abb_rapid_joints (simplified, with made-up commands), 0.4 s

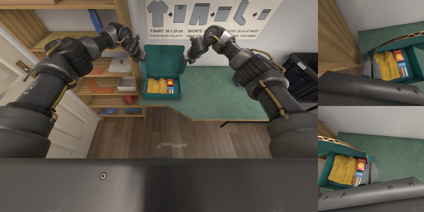R joints 78 18 -65 55 -63 -32 89, 784 -184 249, 56 11 -82, 32 -95 8, 2. L joints 87 10 -91 48 -54 -13 99, 797 118 248, 55 -16 -82, -39 -92 -9, 2. Torso joints 828. Base. Head 0 57. Camera 120 0 710, 54 0 -84, 0 -100 0
T_ROB_R: MoveAbsJ [77.7,18.3,-64.7,55.1,-63.3,-31.7,88.8], v10, fine, tool0;
T_ROB_R: g_MoveTo 2.2;
T_ROB_L: MoveAbsJ [87.5,9.8,-91.3,47.5,-54.1,-12.9,99.1], v10, fine, tool0;
T_ROB_L: g_MoveTo 2.2;
Set_torso [828.5];
Set_base [0.0,0.0,0.0];
Set_head [0.0,57.4];

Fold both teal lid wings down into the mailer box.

T_ROB_R: MoveAbsJ [76.2,16.1,-63.6,58.8,-64.9,-43.0,109.6], v40, fine, tool0;
T_ROB_R: g_MoveTo 0.2;
T_ROB_L: MoveAbsJ [86.5,7.7,-89.2,50.6,-57.2,-24.1,119.1], v40, fine, tool0;
T_ROB_L: g_MoveTo 0.2;
Set_torso [826.1];
